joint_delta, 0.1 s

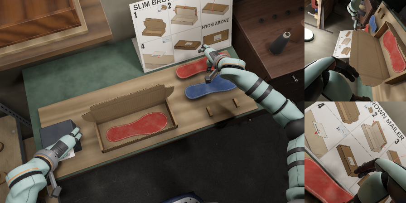R joints 54 52 -38 79 55 -62 55, 675 -305 86, 24 0 -97, 97 -2 24, 76, tips 13 -5 105, 18 84 106, 3 84 106. L joints 36 67 -6 116 104 -77 -6, 503 261 215, 42 -1 -91, -43 88 -21, 43, tips 13 -11 104, 18 -67 105, 4 -67 105. Torso joints 257. Base. Camera 244 88 993, 35 -13 -93, -36 -93 0

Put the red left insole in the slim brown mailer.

R553466479397605445437499t500501500i500499500m500500500 Lt500500500i500500500m500501500 B500500500
